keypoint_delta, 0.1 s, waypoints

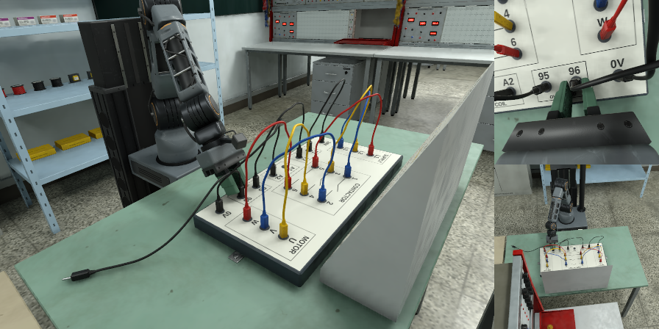R -45 374 611, 38 86 -33, -65 -1 -76, 20. Base. Camera 431, -2 46 89, 100 5 0

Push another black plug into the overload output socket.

R500500500503500504497500497 B500500500
